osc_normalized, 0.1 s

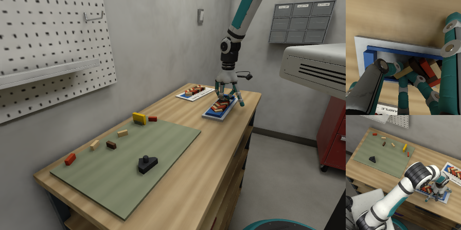R 543 165 856, 0 0 -100, -4 100 0, 10, tips 0 -14 146, 101 -32 139, 7 10 147, -8 10 147, -93 -30 143. Base. Camera -266 585 1207, 88 -16 -45, -20 -98 -3

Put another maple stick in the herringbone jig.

[0.000, 0.000, 0.000, 0.000, 0.000, 0.000, 1.00, 0.000, -0.006, 0.003, 0.000, 0.000, 0.000, 0.000, 0.000, 0.000, 0.000, 0.000, 0.000, 0.000, 0.000, 0.000, 0.000, 0.000, 0.000]
